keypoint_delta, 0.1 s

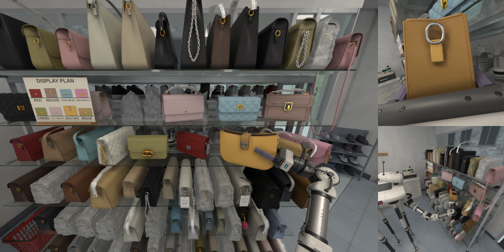R 322 259 520, -76 -26 59, 61 0 79, 83. Base. Head 0 17. Camera 1497, 0 30 96, 100 0 0

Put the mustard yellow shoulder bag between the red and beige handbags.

R484503533507501514500502497 B500500500
